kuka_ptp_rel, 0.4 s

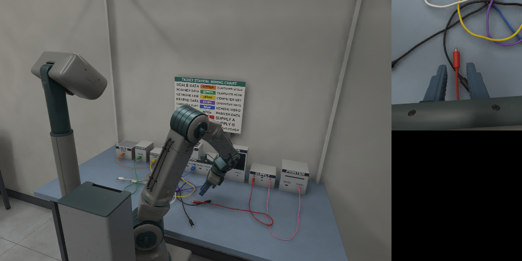R joints 60 18 36 119 16 64 -131, 405 -91 73, -8 48 -87, 99 14 -1, 27. Torso joints 393. Base. Camera -502 -355 701, 89 30 -33, 33 -94 3

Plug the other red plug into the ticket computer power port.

PTP_REL {A1 0.83, A2 2.58, A3 1.24, A4 0.43, A5 -1.56, A6 -1.96, A7 -0.03}
